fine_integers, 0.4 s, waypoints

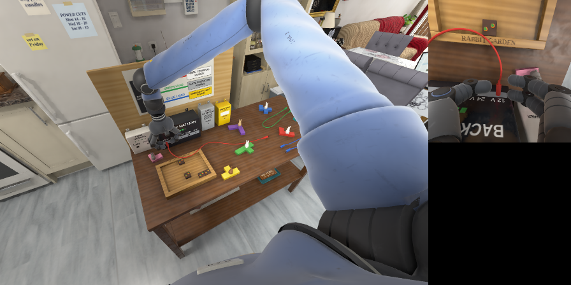R 755 -22 73, 3 0 -100, -12 99 -1, 28, tips 0 -26 158, 15 24 160, -15 26 160. Base. Head -22 46. Camera 133 -34 686, 64 -26 -72, -38 -93 0
75546,-2206,7282,-1890,31079,-75,2833,0,-2585,15827,1517,2388,15981,-1517,2608,16007,0,0,0,-3860,8023

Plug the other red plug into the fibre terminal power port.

71647,-3073,13115,-1613,30848,23,2758,0,-2576,15829,1517,2482,15985,-1517,2441,16020,-1,21,2,-3848,8021
